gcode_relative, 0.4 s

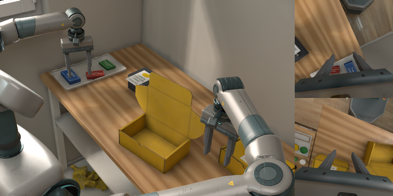R 589 -276 161, 1 0 -100, -2 100 0, 64. L 636 478 111, 0 -1 -100, -87 49 0, 75. Base. Camera -234 -704 1034, 60 54 -59, 68 -73 3

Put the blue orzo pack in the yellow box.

T2 G91 G1 X25.3 Y77.5 Z-8.9 A0.0 B0.0 C9.5 S75.2
